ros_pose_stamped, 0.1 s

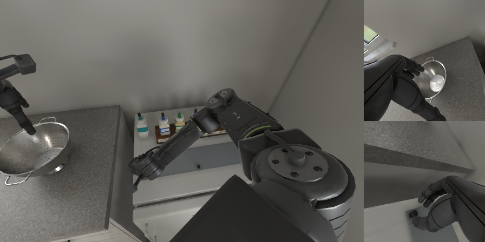R 456 -118 42, 0 0 -100, 99 15 0, 26, tips 13 20 105, 20 58 105, 6 59 106, -8 34 55, -17 33 50. L 510 32 447, 0 0 -100, -100 0 0, 81, tips 13 10 103, 18 -89 104, 3 -90 105, -11 -90 102, -24 -88 86. Base. Head -42 47. Camera 114 -54 691, 51 -45 -73, -67 -75 0
right_pose: {position: {x: 0.4558, y: -0.1185, z: 0.0420}, orientation: {x: -0.651, y: -0.759, z: 0.001, w: 0.001}}
right_gripper: {position: 0.0256}
right_thumb: {thumb_x: 0.0128, thumb_y: 0.0203, thumb_z: 0.1046}
right_index: {index_x: 0.0203, index_y: 0.0583, index_z: 0.1055}
right_middle: {middle_x: 0.0056, middle_y: 0.0587, middle_z: 0.1057}
right_ring: {ring_x: -0.0081, ring_y: 0.0340, ring_z: 0.0555}
right_little: {little_x: -0.0175, little_y: 0.0331, little_z: 0.0499}
left_pose: {position: {x: 0.5100, y: 0.0321, z: 0.4475}, orientation: {x: 0.708, y: -0.707, z: -0.001, w: 0.000}}
left_gripper: {position: 0.0806}
left_thumb: {thumb_x: 0.0127, thumb_y: 0.0103, thumb_z: 0.1033}
left_index: {index_x: 0.0177, index_y: -0.0890, index_z: 0.1043}
left_middle: {middle_x: 0.0033, middle_y: -0.0895, middle_z: 0.1053}
left_ring: {ring_x: -0.0105, ring_y: -0.0901, ring_z: 0.1021}
left_little: {little_x: -0.0237, little_y: -0.0879, little_z: 0.0857}
base: {forward: 0.0000, left: 0.0000, turn_left: 0.000}
head: {pan: -0.728, tilt: 0.819}

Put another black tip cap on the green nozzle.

right_pose: {position: {x: 0.4553, y: -0.1176, z: 0.0343}, orientation: {x: -0.650, y: -0.760, z: 0.001, w: 0.001}}
right_gripper: {position: 0.0211}
right_thumb: {thumb_x: 0.0127, thumb_y: 0.0233, thumb_z: 0.1046}
right_index: {index_x: 0.0203, index_y: 0.0553, index_z: 0.1055}
right_middle: {middle_x: 0.0056, middle_y: 0.0547, middle_z: 0.1057}
right_ring: {ring_x: -0.0081, ring_y: 0.0340, ring_z: 0.0549}
right_little: {little_x: -0.0173, little_y: 0.0331, little_z: 0.0499}
left_pose: {position: {x: 0.5101, y: 0.0322, z: 0.4474}, orientation: {x: 0.708, y: -0.707, z: -0.002, w: 0.001}}
base: {forward: 0.0001, left: -0.0001, turn_left: 0.000}
head: {pan: -0.726, tilt: 0.818}
